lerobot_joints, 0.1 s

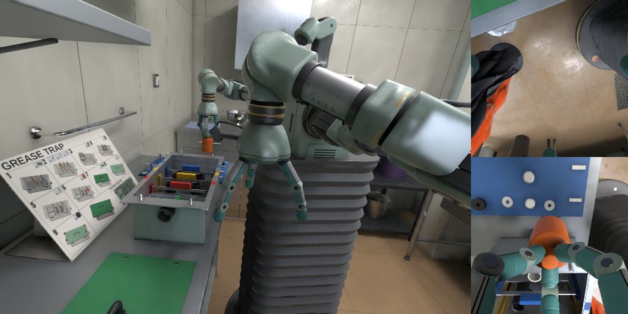R joints 96 62 -82 128 -121 122 65, 373 -284 233, 0 0 -100, -77 64 0, 11, tips 0 -13 147, 12 7 146, -11 7 147. L joints 122 87 -96 131 -124 138 -96, 284 409 276, 0 0 -100, 0 -100 0, 142, tips 0 82 147, 71 -41 147, -71 -41 147. Torso joints 432. Base. Camera 382 790 492, -13 -94 -32, -99 11 7
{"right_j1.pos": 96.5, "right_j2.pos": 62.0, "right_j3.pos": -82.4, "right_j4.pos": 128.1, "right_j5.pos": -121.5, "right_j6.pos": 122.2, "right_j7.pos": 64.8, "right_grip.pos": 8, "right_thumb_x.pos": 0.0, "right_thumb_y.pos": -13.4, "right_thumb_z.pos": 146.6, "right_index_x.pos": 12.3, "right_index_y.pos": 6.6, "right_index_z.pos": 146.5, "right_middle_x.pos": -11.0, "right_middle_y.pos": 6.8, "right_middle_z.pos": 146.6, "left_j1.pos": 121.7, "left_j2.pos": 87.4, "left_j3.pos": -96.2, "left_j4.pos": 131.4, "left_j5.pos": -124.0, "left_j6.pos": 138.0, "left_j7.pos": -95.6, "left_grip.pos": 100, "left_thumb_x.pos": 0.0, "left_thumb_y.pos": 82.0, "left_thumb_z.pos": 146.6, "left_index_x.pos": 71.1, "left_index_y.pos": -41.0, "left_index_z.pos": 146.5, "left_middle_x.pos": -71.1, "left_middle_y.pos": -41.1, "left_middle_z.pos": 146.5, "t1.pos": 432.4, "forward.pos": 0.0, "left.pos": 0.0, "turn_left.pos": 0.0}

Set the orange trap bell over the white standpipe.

{"right_j1.pos": 98.3, "right_j2.pos": 49.8, "right_j3.pos": -81.5, "right_j4.pos": 122.9, "right_j5.pos": -120.3, "right_j6.pos": 123.7, "right_j7.pos": 71.4, "right_grip.pos": 0, "right_thumb_x.pos": 0.0, "right_thumb_y.pos": 3.5, "right_thumb_z.pos": 137.3, "right_index_x.pos": -9.1, "right_index_y.pos": -5.8, "right_index_z.pos": 132.2, "right_middle_x.pos": 9.9, "right_middle_y.pos": -5.6, "right_middle_z.pos": 131.8, "left_j1.pos": 121.9, "left_j2.pos": 87.4, "left_j3.pos": -96.1, "left_j4.pos": 131.3, "left_j5.pos": -124.0, "left_j6.pos": 138.2, "left_j7.pos": -95.8, "left_grip.pos": 100, "left_thumb_x.pos": 0.0, "left_thumb_y.pos": 82.0, "left_thumb_z.pos": 146.6, "left_index_x.pos": 71.1, "left_index_y.pos": -41.1, "left_index_z.pos": 146.5, "left_middle_x.pos": -71.1, "left_middle_y.pos": -41.1, "left_middle_z.pos": 146.5, "t1.pos": 431.7, "forward.pos": 0.0, "left.pos": 0.0, "turn_left.pos": 0.0}
